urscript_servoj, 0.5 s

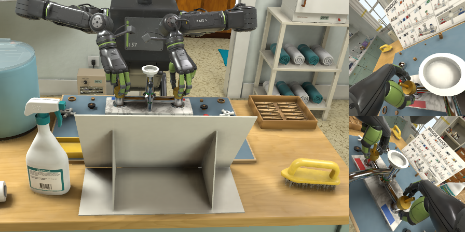R joints 119 41 -106 111 -95 59 -132, 490 -98 98, 0 0 -100, 90 43 0, 40, tips 16 19 124, 25 74 126, 6 74 125, -10 41 57, -22 41 52. L joints 113 29 -98 108 74 -96 102, 492 105 98, 1 0 -100, -90 -43 -1, 40, tips 15 -19 124, 25 -73 126, 6 -75 126, -9 -41 58, -22 -41 52. Torso joints 281. Base. Camera 1774 -71 744, -86 11 -50, 9 99 7
servoj([2.0805, 0.7226, -1.8543, 1.9306, -1.6624, 1.0250, -2.3028]) # right
rq_move(149) # right
set_thumb([0.016, 0.019, 0.124]) # right
set_index([0.025, 0.074, 0.126]) # right
set_middle([0.006, 0.074, 0.125]) # right
set_ring([-0.010, 0.041, 0.057]) # right
set_little([-0.022, 0.041, 0.052]) # right
servoj([1.9733, 0.5076, -1.7030, 1.8860, 1.2875, -1.6698, 1.7757]) # left
rq_move(149) # left
set_thumb([0.015, -0.019, 0.124]) # left
set_index([0.025, -0.073, 0.126]) # left
set_middle([0.006, -0.075, 0.126]) # left
set_ring([-0.009, -0.041, 0.058]) # left
set_little([-0.022, -0.041, 0.052]) # left
set_torso([0.281])
set_base([0.000, 0.000, 0.0000])

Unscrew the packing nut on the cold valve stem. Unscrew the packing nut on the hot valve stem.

servoj([2.1665, 0.4062, -1.9396, 1.8422, -1.6926, 1.5194, -1.2454]) # right
rq_move(150) # right
set_thumb([0.016, 0.020, 0.124]) # right
set_index([0.024, 0.074, 0.126]) # right
set_middle([0.007, 0.074, 0.125]) # right
set_ring([-0.009, 0.040, 0.061]) # right
set_little([-0.021, 0.040, 0.055]) # right
servoj([1.8503, 0.7845, -1.5728, 1.9149, 1.4328, -1.1590, 0.6755]) # left
set_index([0.024, -0.074, 0.126]) # left
set_middle([0.006, -0.074, 0.125]) # left
set_ring([-0.010, -0.040, 0.063]) # left
set_little([-0.022, -0.040, 0.055]) # left
set_base([0.000, 0.000, 0.0002])
